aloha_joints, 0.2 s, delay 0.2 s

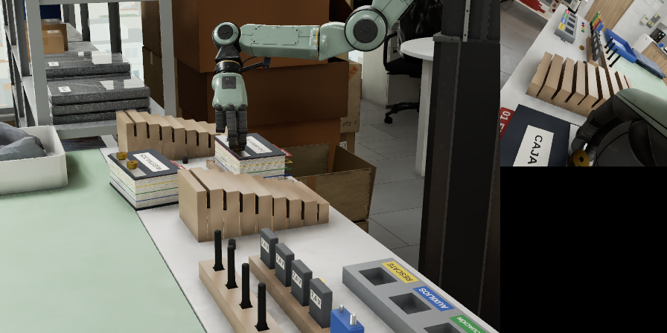R joints 73 31 60 37 -98 -99, 350 -478 109, 0 1 -100, 87 49 0, 16, tips 19 38 148, 31 74 150, 8 73 149, -13 49 75. Torso joints 785. Base. Camera 1785 358 583, -83 -46 -31, -48 87 -1
[1.270, 0.539, 1.048, 0.638, -1.715, -1.725, 0.14, 0.019, 0.038, 0.148, 0.031, 0.074, 0.150, 0.008, 0.073, 0.149, -0.013, 0.049, 0.075, 0.785, 0.000, 0.000, 0.000]

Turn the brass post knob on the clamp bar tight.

[1.278, 0.303, 1.422, 0.586, -1.444, -1.125, 0.01, 0.022, 0.057, 0.142, 0.029, 0.062, 0.146, 0.008, 0.065, 0.146, -0.013, 0.050, 0.070, 0.785, 0.000, 0.000, 0.000]
